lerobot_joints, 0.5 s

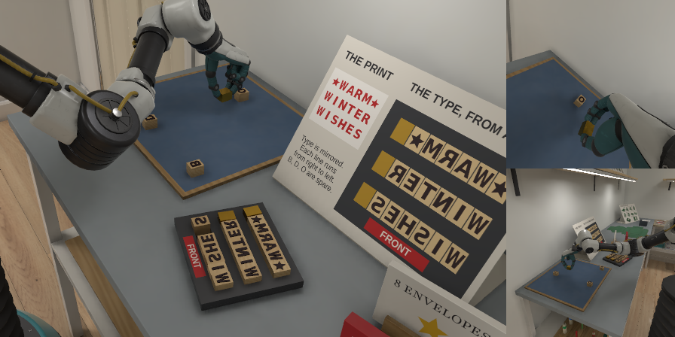R joints 11 50 100 26 -77 44, 483 -531 75, 0 1 -100, 81 -59 -1, 23, tips 15 28 124, 23 65 125, 6 65 125, -10 42 56, -22 42 51. Torso joints 312. Base. Camera -510 -788 635, 79 14 -60, 22 -97 6
{"j1.pos": 11.3, "j2.pos": 50.3, "j3.pos": 99.5, "j4.pos": 26.3, "j5.pos": -76.5, "j6.pos": 43.7, "grip.pos": 24, "thumb_x.pos": 15.2, "thumb_y.pos": 27.6, "thumb_z.pos": 124.0, "index_x.pos": 23.3, "index_y.pos": 65.3, "index_z.pos": 125.3, "middle_x.pos": 6.5, "middle_y.pos": 65.1, "middle_z.pos": 125.2, "ring_x.pos": -9.9, "ring_y.pos": 42.1, "ring_z.pos": 56.1, "little_x.pos": -21.6, "little_y.pos": 41.6, "little_z.pos": 50.8, "t1.pos": 312.4, "forward.pos": 0.0, "left.pos": 0.0, "turn_left.pos": 0.0}

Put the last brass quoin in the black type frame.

{"j1.pos": 11.5, "j2.pos": 50.1, "j3.pos": 99.4, "j4.pos": 26.2, "j5.pos": -76.7, "j6.pos": 43.5, "grip.pos": 8, "thumb_x.pos": 16.2, "thumb_y.pos": 41.3, "thumb_z.pos": 120.5, "index_x.pos": 22.7, "index_y.pos": 59.1, "index_z.pos": 123.7, "middle_x.pos": 6.2, "middle_y.pos": 58.3, "middle_z.pos": 122.9, "ring_x.pos": -10.4, "ring_y.pos": 41.6, "ring_z.pos": 56.8, "little_x.pos": -21.2, "little_y.pos": 41.7, "little_z.pos": 50.7, "t1.pos": 312.5, "forward.pos": -67.4, "left.pos": 50.6, "turn_left.pos": -13.1}
